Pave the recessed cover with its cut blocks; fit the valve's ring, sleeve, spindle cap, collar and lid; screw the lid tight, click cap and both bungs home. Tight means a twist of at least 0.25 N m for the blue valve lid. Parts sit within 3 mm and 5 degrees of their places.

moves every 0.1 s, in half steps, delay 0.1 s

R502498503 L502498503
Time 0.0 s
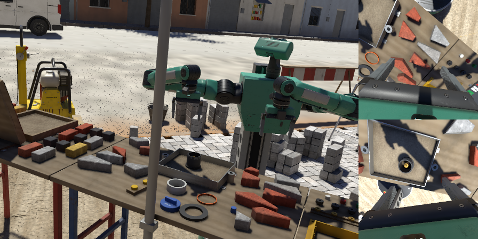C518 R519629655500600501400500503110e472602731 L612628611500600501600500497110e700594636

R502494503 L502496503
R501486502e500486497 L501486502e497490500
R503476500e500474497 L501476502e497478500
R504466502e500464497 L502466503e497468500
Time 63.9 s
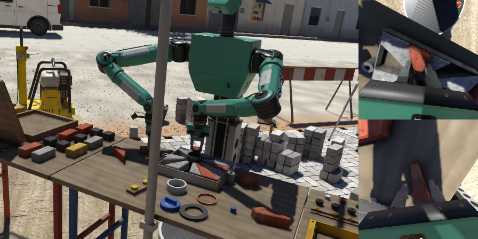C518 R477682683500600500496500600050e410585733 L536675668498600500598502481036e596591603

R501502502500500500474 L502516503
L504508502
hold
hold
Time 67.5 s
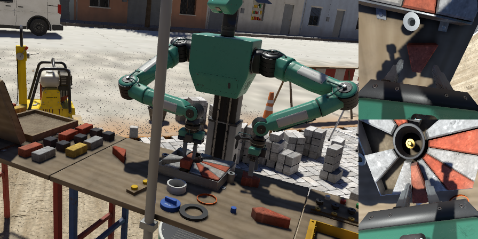C518 R526668630500600501593501464033e448604680 L598677622500600500544500590070e680577619

R497496502 L498498504
R495496504 L496498505
hold
hold
hold
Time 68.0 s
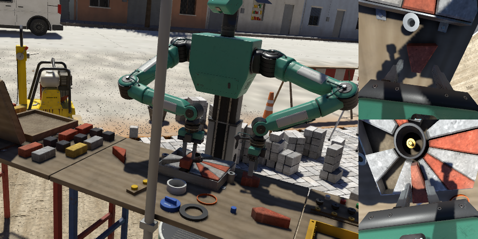C518 R526668630500600501593500464033e447604680 L598677623500600500544500590070e680577618

R500510503
R501526504502500499500
R500534503
R498532501
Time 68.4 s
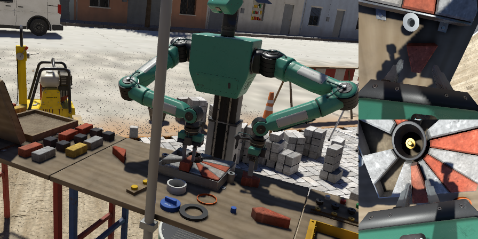C518 R526672630500600502593500464033e448605681 L598677623500600500544500590070e680577619

R498526504
R500514503
R498506501
R500502503500500500510
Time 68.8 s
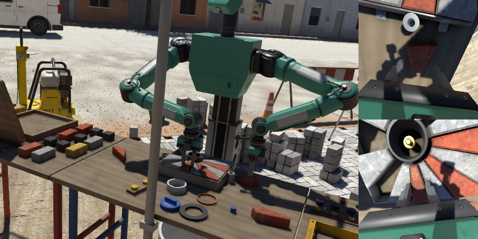C518 R526677629500600501593500464033e449608682 L598677623500600500544500590070e680577618

R500498503500500500509
R500494503
R498478504497500500500
R500462510496500501500
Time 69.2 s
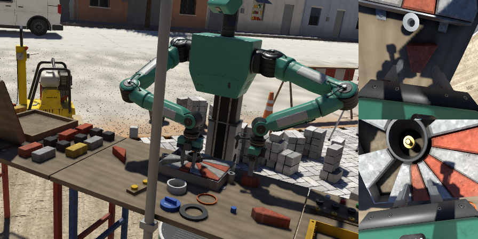C518 R526677630500600501593500464042e449608682 L598677623500600500544500590070e680577619

R506458528498498501500
R514464552500494500500e487486502
R523476580500488500500e484494509
R529488604500484500460
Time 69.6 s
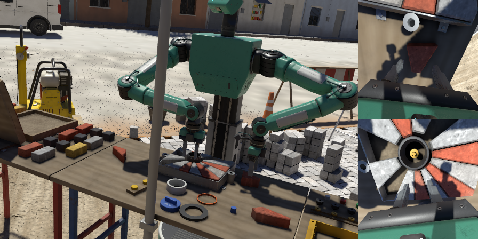C518 R528669637500600500594500467042e446605682 L598677623500600500544500590070e680577618

R532496614500484500460
R532504614500484500468 L498500501
R526514593502486499500 L498514501
R518526569502492499500 L500528503
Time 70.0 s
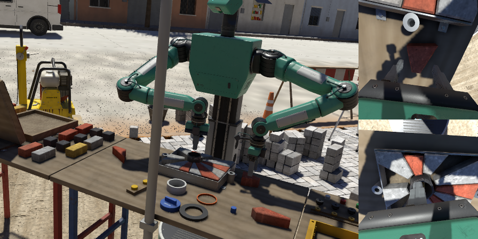C518 R535669661500600499598500479000e445608686 L598677623500600500544500590070e680577618

R510534540 L500528503
R505536519 L500524503
R500526507e504506502 L500512503498500501500
R499516506 L500502503498500501475
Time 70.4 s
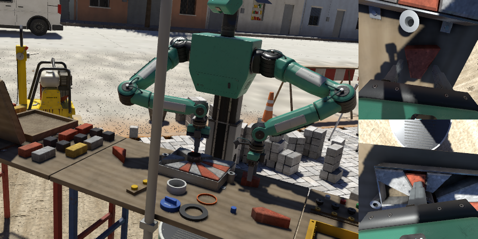C518 R537676669500600500598500481000e446614689 L598683623500600500544500590070e678580618

R498510501
R498508501
hold
R500504503
R499504508
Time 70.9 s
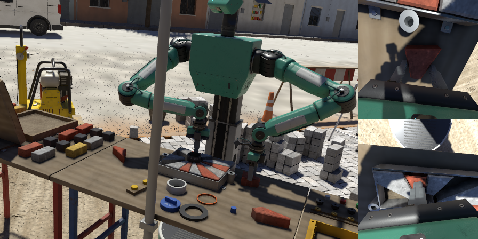C518 R537678669500600500598500481000e446614689 L598683623500600500544500590054e678580618

R501504514 L498494501
L498474501
R499502506 L500448503
R498498504 L498424504
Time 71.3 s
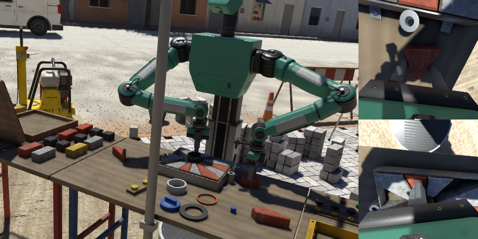C518 R537678670500600500598500481000e446614690 L598682623500600500544500590054e679580618

R496490505 L494410505e518460507
R488476504500498500500 L477422513
R471468502500496500500 L454444525
R439470499500488500500 L423464541500504500500
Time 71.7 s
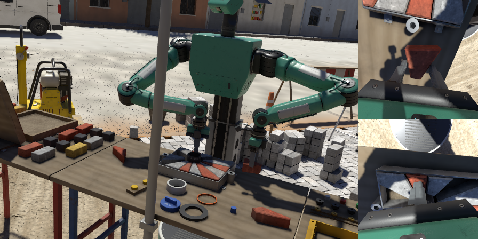C518 R536676670500600500598500482000e445613690 L596665624499600500544501590054e682573619

R409474499500478500500 L397472553500506500500
R390484501500470500500 L385480560500508500500e371526432
R381492502500466500540 L384484563500508500500e361526440
R380496501500462500540 L388488560501508502500e358526455
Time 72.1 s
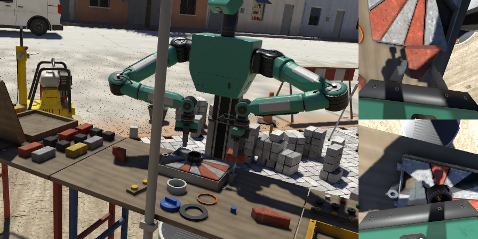C518 R518671669500600500600500497000e430602699 L576659634500600500547500588054e660577606

R384498500500458500540 L389490562501508502500e356526466
R383498498498456501531 L388488560500508500500e350524478
R383498498498458501500 L389488559498508501500e356522492
R382498500501458502500 L389488559500510503500e362520504
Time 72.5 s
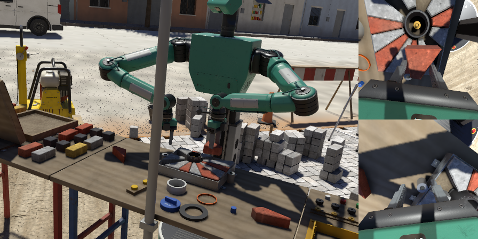C518 R492670669500600500596500528061e415588716 L551657647501600500553500585054e628583598

R382498500501458502500 L391490558501508502500e365514515
R384500500500460500500 L397498556501506502500
R386502499500462500500 L408508550500506503500
R393508498500466503500 L438524534
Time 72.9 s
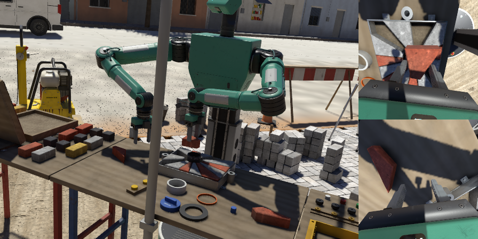C518 R465671668500600500583500556061e408578733 L526656659500600500558500582054e597587601

R403514498500472503500e494484532 L468540517500502500500
R433520498500482500500e498494517 L492548506
R462522499500490500500e501504502 L503544500
R486514501 L504526499
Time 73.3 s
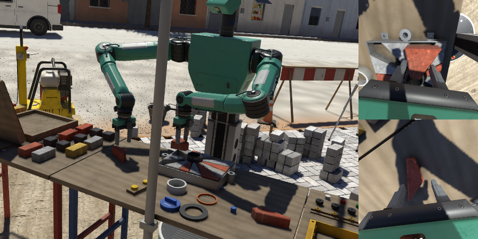C518 R444674667501600500570500571061e407575742 L516665665501600500559500581054e587593606

L503504500
hold
hold
hold
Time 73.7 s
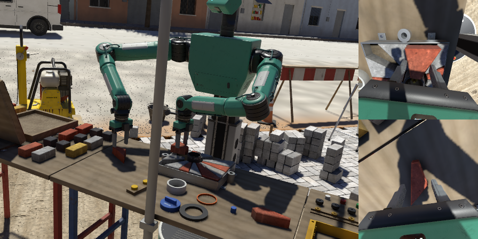C518 R442676667501600500569500573061e407575742 L517668664500600500559500581054e587595606

R503498500
R504498499 L504496499
R506498498 L506496498
hold
hold
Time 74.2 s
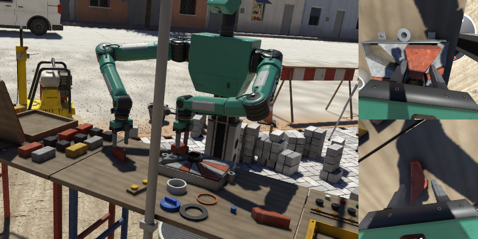C518 R442676667500600500569500573061e407575741 L517668664500600500559500581054e588595606

R504498502
hold
R501502502 L503500500
R501516502 L504514502
R501528502 L504526502498498501500
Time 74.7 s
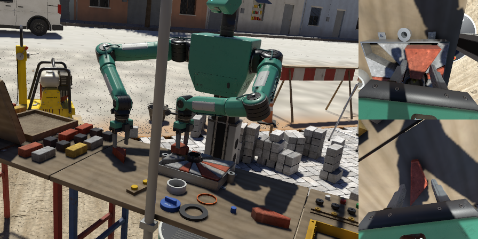C518 R442677667500600500569500573061e407575741 L517669664500600500559500581054e588595606

R501528502 L501532502
R502522503 L501532502
L501522502
R503500500500500503474 L502512503
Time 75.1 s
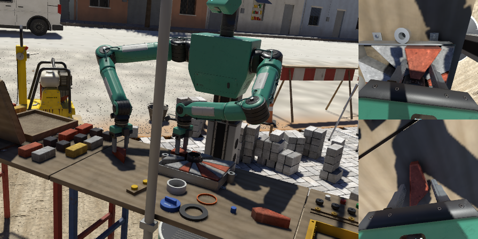C518 R442683667500600500569500573061e407578740 L517677664500600499558501581054e588599608

L502504503
R503498500500500500500
hold
L503498500500500500510
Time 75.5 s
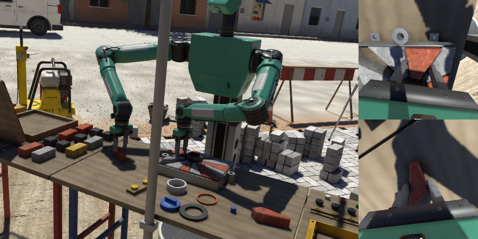C518 R442683667500600500569500573046e407578739 L517678664500600499559501581054e588600608

L503498500500500500509
hold
hold
R503490500 L503492500
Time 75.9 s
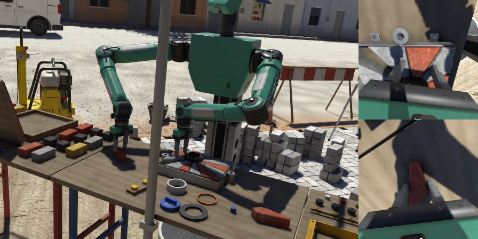C518 R442683667500600500569500573046e407578739 L517678664500600499559501581063e588600608

R503470500 L503474500501500502500
R503446500 L508458494
R504422502 L525456476
R510414500e493462518 L541464451500498500500
